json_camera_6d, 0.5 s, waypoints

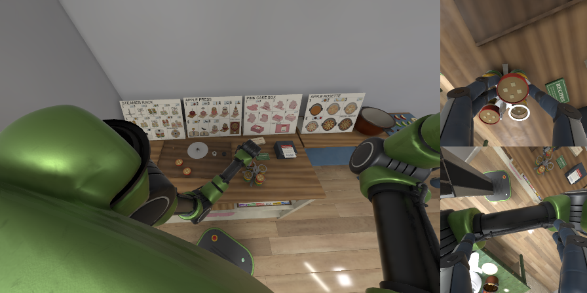R 301 106 176, 0 59 81, 54 -68 49, 126, tips 0 -75 146, 12 74 147, -12 74 147. L 177 95 909, 0 59 81, 47 -72 52, 44, tips 0 30 145, 12 -30 147, -12 -31 147. Base. Head 33 54. Camera 1706, 0 -59 -81
{"right": {"position": [0.301, 0.106, 0.176], "rotation": [-0.839, -0.440, 0.321, 0.544, -0.679, 0.493], "gripper": 0.126, "thumb": [0.000, -0.075, 0.146], "index": [0.012, 0.074, 0.147], "middle": [-0.012, 0.074, 0.147]}, "left": {"position": [0.177, 0.095, 0.909], "rotation": [-0.885, -0.380, 0.271, 0.466, -0.715, 0.520], "gripper": 0.044, "thumb": [0.000, 0.030, 0.145], "index": [0.012, -0.030, 0.147], "middle": [-0.012, -0.031, 0.147]}, "base": [0.000, 0.000, 0.000], "head": [0.576, 0.942]}

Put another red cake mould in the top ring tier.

{"right": {"position": [0.301, 0.107, 0.176], "rotation": [-0.839, -0.440, 0.320, 0.544, -0.680, 0.492], "gripper": 0.126, "thumb": [0.000, -0.075, 0.146], "index": [0.012, 0.074, 0.147], "middle": [-0.012, 0.074, 0.147]}, "left": {"position": [0.201, 0.094, 0.913], "rotation": [-0.870, -0.397, 0.291, 0.492, -0.706, 0.510], "gripper": 0.029, "thumb": [0.000, 0.018, 0.142], "index": [0.012, -0.020, 0.145], "middle": [-0.012, -0.020, 0.145]}, "base": [0.000, 0.000, 0.000], "head": [0.575, 0.942]}
